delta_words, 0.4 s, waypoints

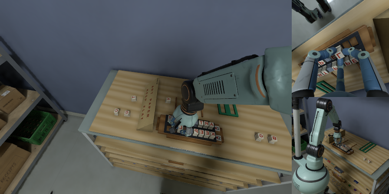R 155 560 272, 0 100 1, -30 -1 95, 19, tips 0 -19 146, 13 7 145, -17 10 146. Base. Camera 1489, 0 78 62, 100 0 0

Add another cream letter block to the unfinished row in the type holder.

R right 1 down 3 away 1 tipaway 0 close 15t500505498i498498499m505494497 B500500500
